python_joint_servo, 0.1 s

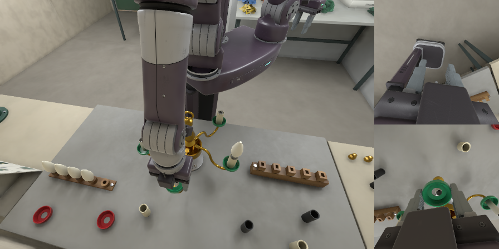R joints 52 23 31 103 0 23 0, 269 -462 207, -1 1 -100, -79 -62 0, 55. L joints 87 -19 37 124 0 38 0, 72 411 330, 0 0 -100, 100 -5 0, 42. Torso joints 830. Base. Camera 445 -539 670, -52 38 -76, 61 79 -3
right.servo_j([0.914, 0.399, 0.549, 1.802, -0.008, 0.405, 0.000])
right.gripper.move(0.055)
left.servo_j([1.514, -0.326, 0.647, 2.168, -0.004, 0.656, 0.007])
left.gripper.move(0.042)
torso.move(0.830)
base.move(0.000, 0.000, 0.000)

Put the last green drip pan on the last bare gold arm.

right.servo_j([0.920, 0.392, 0.579, 1.832, -0.009, 0.351, -0.006])
right.gripper.move(0.045)
